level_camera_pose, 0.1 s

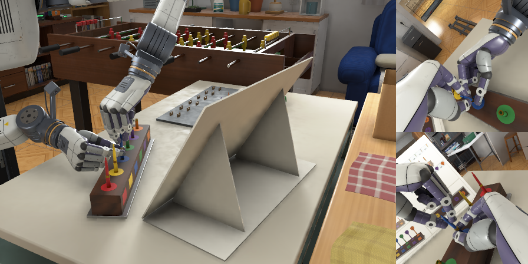R -180 375 765, 94 28 18, 19 0 -98, 0, tips 15 37 125, 16 56 125, 7 44 64, -10 42 57, -22 41 52. L -173 341 765, 0 100 0, 70 0 72, 0, tips 16 -37 124, 16 -55 125, 6 -44 67, -10 -41 59, -22 -40 54. Base. Camera 448, 0 40 92, 100 0 0
R455594441594528518519500402000t500500500i500500500m500500500r500500500l500500500 L457585441500600500570500572000t500500500i500500500m500500500r500500500l500500500 B500500500

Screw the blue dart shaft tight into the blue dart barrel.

Rt501507498i501493498l501499501 L456585441501600500595500532000t500495499i501506499r500499500l501500500
